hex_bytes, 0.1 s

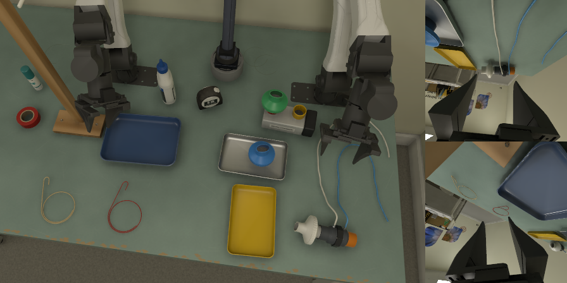R -307 859 448, 0 73 -68, 77 44 47, 48. L 286 859 362, -21 74 -65, 96 1 -29, 75. Camera 982, -2 91 42, 100 2 0

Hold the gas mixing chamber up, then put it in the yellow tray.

71887283079A7847D65C3800800800800800800000
